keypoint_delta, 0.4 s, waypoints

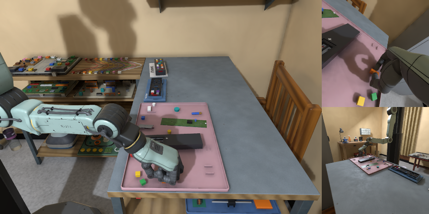R -7 547 469, 1 100 0, 100 -1 -8, 1, tips 22 41 130, 24 69 132, 8 52 90, -14 48 79. Camera 1359, -2 52 85, 100 3 0

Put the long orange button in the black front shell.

R499484509504499500495499501t500503498i500497498m500500494r500500496
